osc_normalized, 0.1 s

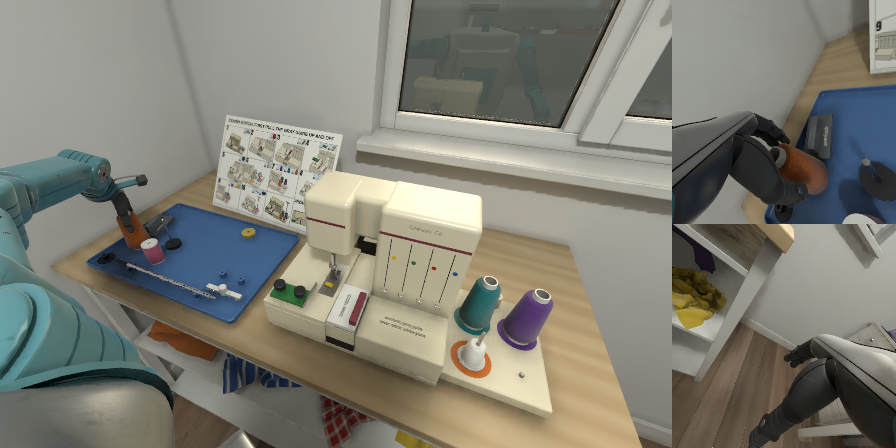R 341 -361 678, 0 0 -100, 100 0 0, 96, tips 15 -12 123, 21 106 124, 4 106 125. L 224 878 890, 0 0 -100, -19 -98 0, 59, tips 15 -10 124, 24 -84 125, 6 -84 125. Base. Head 43 37. Camera 148 59 1338, 59 54 -60, 68 -74 0

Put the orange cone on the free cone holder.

[0.000, 0.000, 0.000, 0.000, 0.000, 0.000, -1.00, 0.000, 0.000, 0.000, 0.000, 0.000, 0.000, 0.000, 0.000, 0.000, 0.000, 0.000, 0.000, 0.000, 0.000, 0.000, 0.00, 0.000, -0.009, 0.000, 0.000, 0.007, 0.000, 0.000, 0.006, 0.000, 0.000, 0.000, 0.000, 0.000, 0.000]
